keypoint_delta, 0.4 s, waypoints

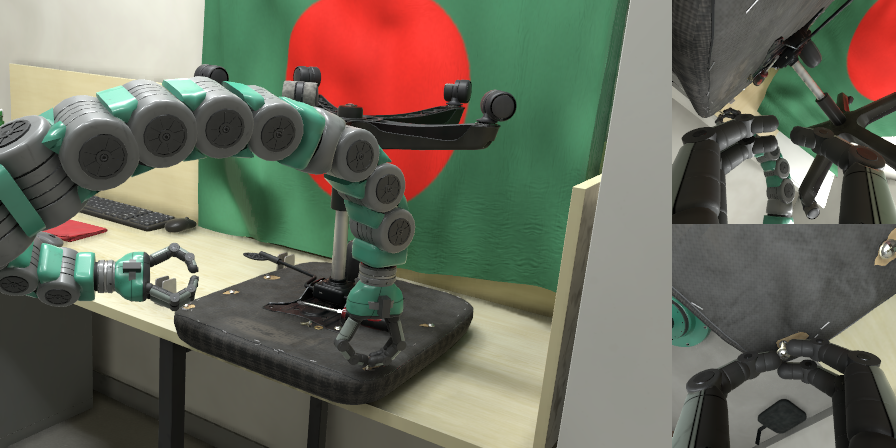R 92 516 1104, 0 100 0, 94 0 33, 0, tips 0 -11 128, 12 10 131, -12 1 127. L -223 439 1271, 98 -1 22, -16 -70 70, 11, tips 0 15 130, 12 -13 131, -12 -14 131. Camera 591, 2 25 97, 100 -7 0

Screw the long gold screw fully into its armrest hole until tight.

R493500500505500519499500482t500504499i500492496m500502501 L500500500501503497499497503t500500500i500500500m500500500
